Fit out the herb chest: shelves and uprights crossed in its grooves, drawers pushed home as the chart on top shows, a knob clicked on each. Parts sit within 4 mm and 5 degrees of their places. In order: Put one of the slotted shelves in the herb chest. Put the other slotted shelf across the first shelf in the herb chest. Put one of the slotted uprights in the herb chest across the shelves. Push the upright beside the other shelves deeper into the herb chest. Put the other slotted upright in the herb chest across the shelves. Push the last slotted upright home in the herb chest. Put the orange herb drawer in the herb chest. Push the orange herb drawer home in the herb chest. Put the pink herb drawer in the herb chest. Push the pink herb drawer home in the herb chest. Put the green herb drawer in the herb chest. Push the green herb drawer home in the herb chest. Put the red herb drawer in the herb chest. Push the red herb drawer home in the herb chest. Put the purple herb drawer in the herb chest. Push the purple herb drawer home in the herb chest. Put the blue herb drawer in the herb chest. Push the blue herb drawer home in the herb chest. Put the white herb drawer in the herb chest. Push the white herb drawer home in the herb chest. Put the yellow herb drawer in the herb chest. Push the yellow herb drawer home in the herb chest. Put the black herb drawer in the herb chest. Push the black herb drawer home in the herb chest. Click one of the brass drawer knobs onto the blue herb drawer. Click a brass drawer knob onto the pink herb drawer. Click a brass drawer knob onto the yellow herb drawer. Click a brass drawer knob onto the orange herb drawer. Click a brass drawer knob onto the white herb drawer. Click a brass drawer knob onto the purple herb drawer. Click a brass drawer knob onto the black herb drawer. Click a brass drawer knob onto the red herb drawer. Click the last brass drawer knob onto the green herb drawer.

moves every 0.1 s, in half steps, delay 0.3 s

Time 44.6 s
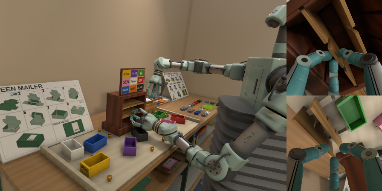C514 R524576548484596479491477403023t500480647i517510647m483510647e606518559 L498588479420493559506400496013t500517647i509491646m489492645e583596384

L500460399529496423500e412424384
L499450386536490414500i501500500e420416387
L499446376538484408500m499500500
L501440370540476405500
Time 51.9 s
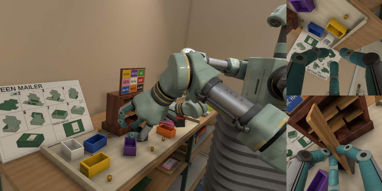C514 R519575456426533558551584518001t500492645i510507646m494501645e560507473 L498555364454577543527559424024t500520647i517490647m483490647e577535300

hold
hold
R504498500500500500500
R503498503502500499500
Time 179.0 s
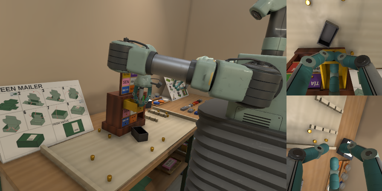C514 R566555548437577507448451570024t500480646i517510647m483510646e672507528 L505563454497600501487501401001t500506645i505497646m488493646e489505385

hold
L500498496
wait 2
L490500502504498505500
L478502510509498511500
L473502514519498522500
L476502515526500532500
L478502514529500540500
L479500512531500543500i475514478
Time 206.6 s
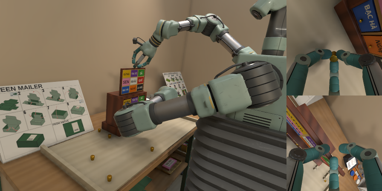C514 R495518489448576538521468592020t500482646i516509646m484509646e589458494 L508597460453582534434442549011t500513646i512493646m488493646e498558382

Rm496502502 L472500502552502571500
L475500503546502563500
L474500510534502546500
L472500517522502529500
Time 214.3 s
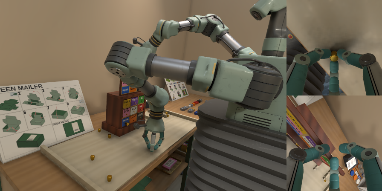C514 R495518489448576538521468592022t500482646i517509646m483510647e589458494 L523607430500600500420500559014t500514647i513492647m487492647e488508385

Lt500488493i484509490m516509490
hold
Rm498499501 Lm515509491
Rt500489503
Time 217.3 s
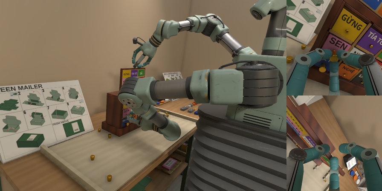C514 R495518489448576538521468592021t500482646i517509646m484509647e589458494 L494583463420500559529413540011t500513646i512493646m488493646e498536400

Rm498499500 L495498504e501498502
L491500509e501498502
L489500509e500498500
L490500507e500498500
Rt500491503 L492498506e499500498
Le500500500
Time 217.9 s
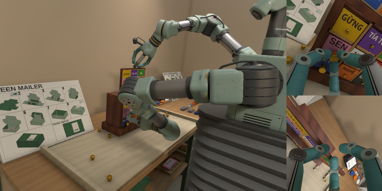C514 R495518489448576538521468592021t500482646i517509646m484509647e589458494 L493583464420500559529413540011t500513646i512493646m488493646e497536400

L496498502
hold
hold
Rm498500501
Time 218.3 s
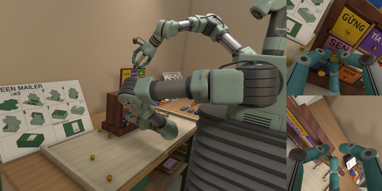C514 R495518489448576538521468592021t500482646i517509646m484509646e589458494 L492583465419500559529413540011t500513646i512493646m488493646e497536399

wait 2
L498498501e500500500
L495498504e499500498
L494498505e498502496
L492498506e498502496
hold
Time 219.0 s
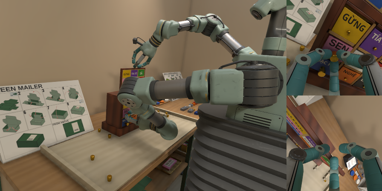C514 R495518489448576538521468592021t500482646i517509646m484509647e589458494 L491583465420500559529413540011t500513646i512493646m488493646e497536399

hold
hold
Rm497500500 Lt500491496i487506493m512507493
L496498502t500496499i495502498m505503498e498502496
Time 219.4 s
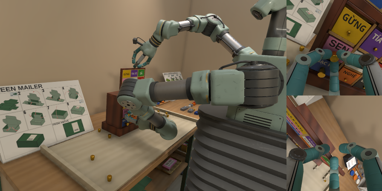C514 R495518489448576538521468592021t500482646i517509646m484509647e589458494 L491583466420500559529413540011t500513646i512494646m488493646e497537398

Lt500501500i501500500m499500500e498508490
Lt500502500i502499500m498499500
Rm498500501 L498498501t500503500i502499500m497498500e498510490
Rt500490503 L504498498t500504500i503498500m497498500e497512488
L506498495t500507500i507496500m494496500e498518486
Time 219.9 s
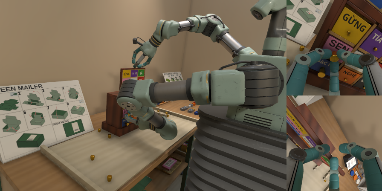C514 R495518489448576538521468592021t500482646i517509646m483509646e589458494 L491583466420500559529413540013t500514647i513493646m488493646e496539397

Rm498500502 L510498493t500506500i506496500e500520485
L517498488t500504500e499526478
Rt500491504 L522498481t500502500e501534473
L520496480500504500500e497522475
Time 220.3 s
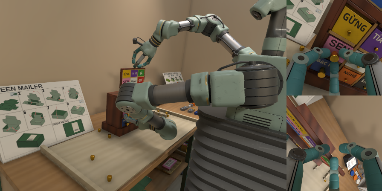C514 R495518489448576538521468592021t500482646i517509646m483509646e589458494 L491583466419500559529413540022t500519646i516491646m484491646e496541394

Rm497501501 L512498479501510497500t500496500i497501500m503502500e491502475
L497498469507526490500t500497499i497501499m502502499e469462455
L485500456510542478500t500493498i492505497m508505497e452430427
L478500446506550469500t500499500i499501500m501500500e445394417
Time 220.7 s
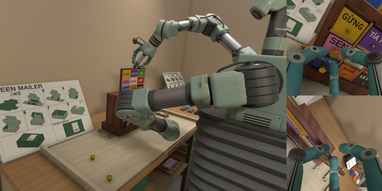C514 R495518489448576538521468592021t500482646i517509646m484509647e589458494 L494583463420500560529413540031t500524646i521488646m480488646e496546390

L476500443496548462500t500496499i495503498m505503498
L474500444490542458500t500501501i502499502m498499502e462374416
Re492510501 L473500446479534454500t500498499i497501499m502501499e473382400
L473500451467526451500t500502501i502498502m497498502e484392391
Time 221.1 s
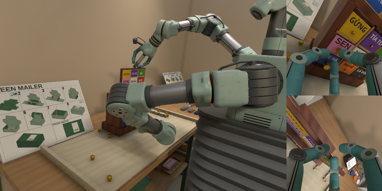C514 R495518489448576538521468592021t500482646i517509646m484510647e589458494 L492584457433505574527409531020t500518645i515491645m485492645e489537380

L475498454459520448500i502499501e493392393
Rt500490503m496500500 L474496461454514451500e504392421
L473494470453506453500e511400456
Rm496500501 L473496479451502459500e513410485
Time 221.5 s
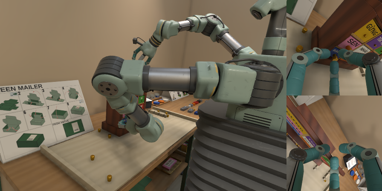C514 R495518489448576538521468592021t500482646i517509646m484510647e589458494 L488585448455527585511407536019t500517645i515491645m485492645e483516364

Rm497500501 L475498483452500462500e514422502
L478494490459500468500e514438516
Rt500489504 L483494497469498475500e512454526
L485494500474498481500e510464531
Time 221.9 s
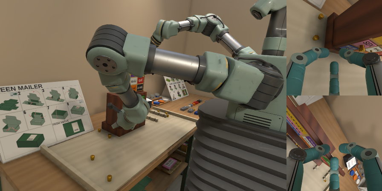C514 R495518489448576538521468592021t500482646i517509646m483510646e589458494 L483586442471560574489421560023t500519646i517490646m483490646e484499353

L485496500476498485500e508474536
Rm497499502 L485498500476498485500e508476536
L485498500476498485500e507480541
L484498498476498485500e507482541
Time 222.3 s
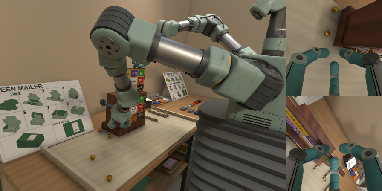C514 R495518489448576538521468592021t500482646i517509646m483510646e589458494 L480586440482578560477438575023t500519646i517490646m483490647e486490355

L481498502474496486500e506492541
L478500505470496483500e498516538
L476502511466496478500e492538536
L476504511462496475500e489556544
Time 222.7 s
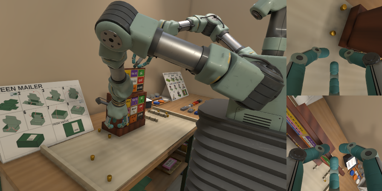C514 R495518489448576538521468592021t500482646i517509646m484509647e589458494 L476586440488587548471451582023t500519646i517490646m483490647e488486360

L477508517462496475500e493560562
L479524540466496478500e499578590
Rm497500501 L484540562470496483500e508594610
L494550569e511598602
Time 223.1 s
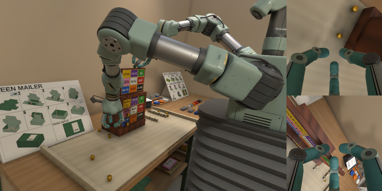C514 R495518489448576538521468592021t500482646i517509646m484509647e589458494 L472586441497595530464471589023t500519646i517490646m483490647e487490366

L500544559491498495500e512584576
L501528537
Rm496501501
Rt500490503
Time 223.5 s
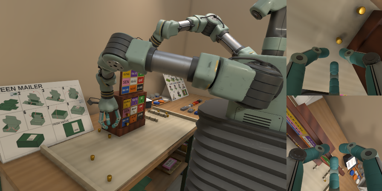C514 R495518489448576538521468592021t500482646i517509646m484509647e589458494 L469592449508599512461492592023t500519646i517490646m483490647e488504382

hold
hold
L501516497
R501510497t500490504e492510501 L500534496e499544503
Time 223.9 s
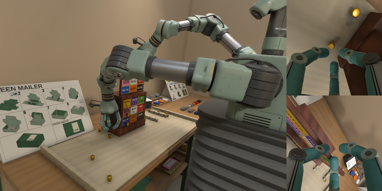C514 R495518489448576538521468592021t500482646i517509646m484509647e589458494 L469596454508599511460493591023t500519646i517490646m483490647e489510387

R501512497 L500544496e498562501
L499542498t500496500i497502500m503502500e500564500
L501538497i496502500m504502500
L501532497t500496500m504502500
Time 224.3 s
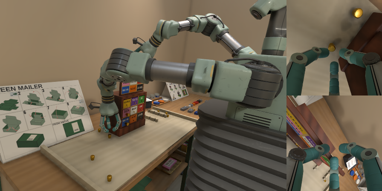C514 R495518489448576538521468592021t500482646i517509646m484509647e589458494 L469600454508599511460493591023t500519646i517490646m483490647e489512387

L502522499t500496500i496502500m504503500
Lt500496500i496502500m504503500
Rm496500501 Lt500499500i499500500m501501500
L502500499t500496497i494504496m507504495
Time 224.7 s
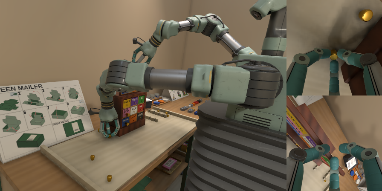C514 R495518489448576538521468592021t500482646i517509646m484510647e589458494 L469606453508599511460493591015t500515646i514492646m486492647e488521386

Lt500491495i488508493m514507492
Lt500488493i484509490m517509489
Rm496499501 Lt500488494m516508491
hold
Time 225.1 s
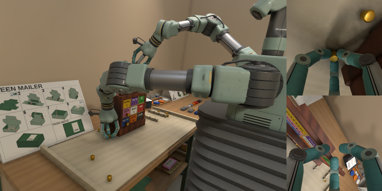C514 R495518489448576538521468592021t500482646i517509646m484510647e589458494 L469607453508599511460493591013t500514646i512493646m487493646e489522386

hold
R502514499 L502480495
L501460488
L505436472507502506500
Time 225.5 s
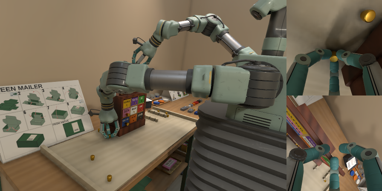C514 R495518489448576538521468592021t500482646i517509646m484510647e589458494 L469607453508599511460493591011t500513646i512493646m488493646e489522386

L512428459518506510500
L525430458535512519500e473444378
L539440469549518526500
L550448480558522531500
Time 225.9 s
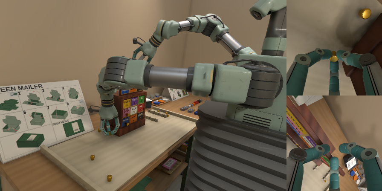C514 R495518489447576538521468592021t500482646i517509646m484510646e589458494 L469601451507599513461490591011t500513646i512493646m488493646e487518383

L556454488560524535500e495524368
Re487512501 L558456493561524538500e505568370
Rt500489503m496498501 L556460497560524541500e515608377
R500516500 L547462501561520547500e526630394
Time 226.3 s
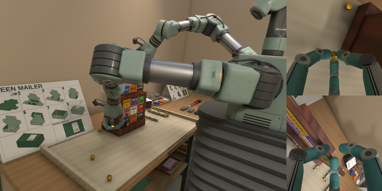C514 R495518489447576538521468592021t500482646i517509646m484510647e589458494 L474591446494591540474460588011t500513645i512493646m488493646e483510360

L540464506559518552500e535630412
L538468511556514556500
Rt500489504 L538470520550510563500
R502514499 L535474528547504571500
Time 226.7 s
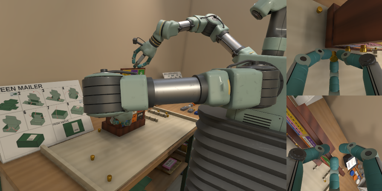C514 R495518489447576538521468592021t500482646i517509646m484510646e589458495 L483584447481569570499428570011t500513645i512493646m488493646e485525339

L538474540538494579500e555646524
L540472550523476589500e564660568
L543468555507460589500e568654612
Rm496498502 L543466551490448579500
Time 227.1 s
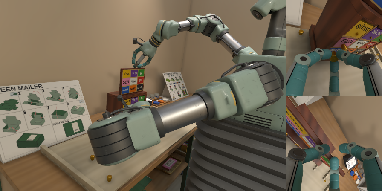C514 R495518489448576539521468592021t500482646i517509646m484510646e589458495 L489578450467535588532417545011t500513645i512493646m488493646e492545331

L534470542481448559500
L514480535480460538500
Rt500489504 L498490529485476520500
Rt500490504 L491496519
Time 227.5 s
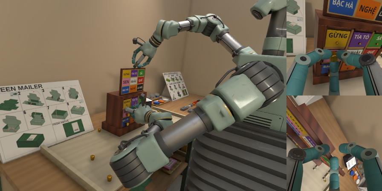C514 R495518489448576538521468592021t500482646i517509646m484509646e589458495 L494572458438509578558438553011t500513645i512493646m488493646e502570345

Rm495499501 L495498509
L498498501500498500500
Rt500490504
hold
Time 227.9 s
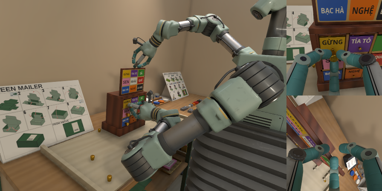C514 R495518489447576538521468592021t500481646i517509646m484509647e589458494 L494570463427506568556450566011t500513645i512493646m488493646e508578360

hold
Rm495499501 L497500503
L493500508
L489498509
L491498509
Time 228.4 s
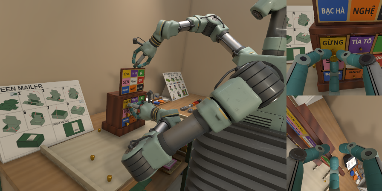C514 R495518489447576538521468592021t500482646i517509646m484509647e589458495 L494570463426506567556450566011t500513645i512493646m488493646e508578361

L491498509
L493498508
hold
Rm494499501
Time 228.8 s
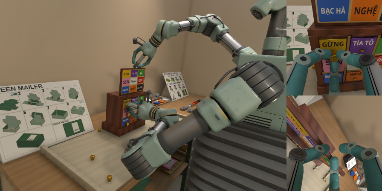C514 R495518489447576538521468592021t500482646i517509646m484510646e589458495 L492570464426506567556450566011t500513645i512493646m488493646e508577361

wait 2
Rm495499502 L496498502
L495498504
L494498505
Rt500489504 L494498505
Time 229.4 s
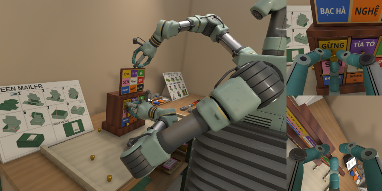C514 R495518489447576538521468592021t500482646i517509646m483510646e589458495 L491570465426506567556450566011t500513645i512493646m488493646e507577362

hold
hold
hold
Lt500492497i488507494m512506494
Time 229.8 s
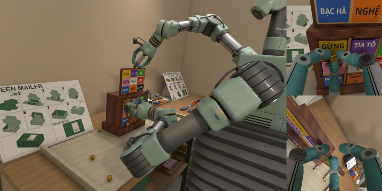C514 R495518489447576538521468592021t500482646i517509646m484509647e589458495 L491570465426506567556450566011t500513645i512493646m488493646e507576362

L497498503t500497499i496502498m504502498
Lt500501500i501500500m499500500
L499498503t500502500i502499500m498499500
L500498500t500503500i503499500m497499500
L502498499t500504500i503498500m497498500
L505498496t500507500i506496500m494496500
L508498494t500507500
